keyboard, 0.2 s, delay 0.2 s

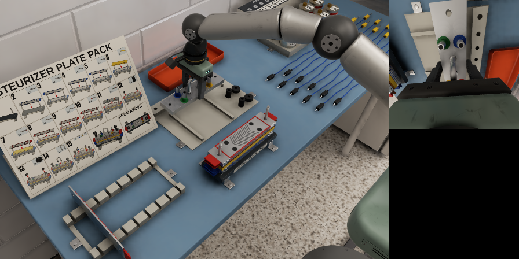R 26 774 887, 1 100 0, -70 1 72, 58. Base. Camera 1724, 3 73 68, 100 -4 0

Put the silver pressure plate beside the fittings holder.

> f9 x10
